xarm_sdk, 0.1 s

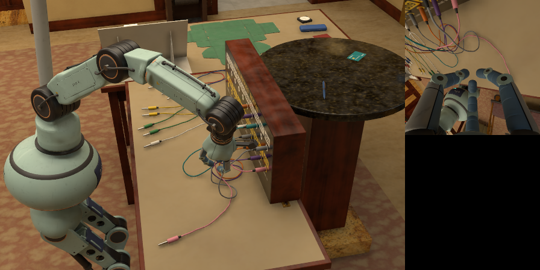R 443 -351 205, -2 40 -92, -66 -69 -29, 16, tips 0 -16 147, 14 8 147, -14 8 147. Base. Camera 242 -1416 1085, 12 80 -58, 98 -18 -4
arm.set_servo_cartesian([443.1, -351.2, 205.1, -162.5, 16.1, -38.8])
arm.set_gripper_position(97)
arm.move_thumb(0.0, -15.7, 146.9)
arm.move_index(14.3, 8.5, 147.1)
arm.move_middle(-13.8, 8.1, 146.9)
base.move(0.0, 0.0, 0.0)

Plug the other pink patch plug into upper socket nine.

arm.set_servo_cartesian([423.5, -359.7, 198.5, -169.9, 9.9, -21.4])
arm.move_thumb(0.0, -15.8, 146.9)
arm.move_index(14.7, 7.7, 146.8)
arm.move_middle(-13.6, 8.1, 146.9)
